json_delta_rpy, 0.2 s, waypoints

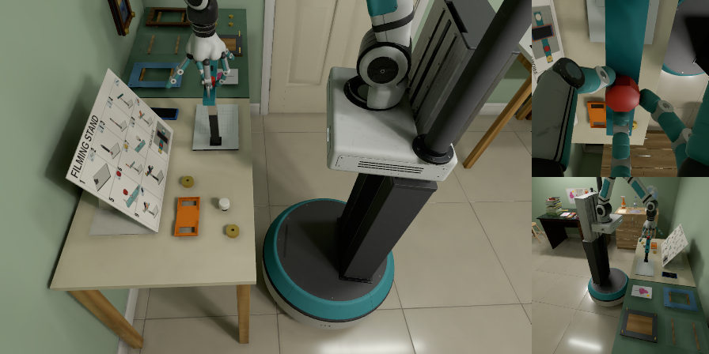R 510 -76 1029, 0 0 -100, -74 67 0, 30, tips 0 -22 147, 112 -36 129, 16 20 147, -12 18 147, -112 -36 130. Base. Camera 281 753 1647, 3 -62 -78, -99 -11 5

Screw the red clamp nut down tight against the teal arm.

{"arm": {"position": {"x": 0.2, "y": -0.5, "z": -0.9}, "rotation": {"roll": -0.1, "pitch": 0.1, "yaw": -48.8}, "grip": 0.07, "thumb": {"thumb_x": 0.0, "thumb_y": 24.2, "thumb_z": -15.9}, "index": {"index_x": -6.1, "index_y": 2.0, "index_z": 5.1}, "middle": {"middle_x": -17.0, "middle_y": -20.9, "middle_z": -14.3}, "ring": {"ring_x": 13.1, "ring_y": -19.2, "ring_z": -14.3}, "little": {"little_x": 6.0, "little_y": 2.0, "little_z": 5.0}}}
